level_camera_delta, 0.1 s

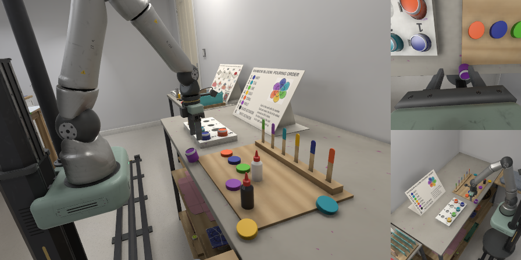R -31 292 780, 1 100 -1, 35 -2 -94, 60. Base. Camera 383, -4 33 94, 99 11 0

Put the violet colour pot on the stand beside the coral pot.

R475503470499500500500 B500500500
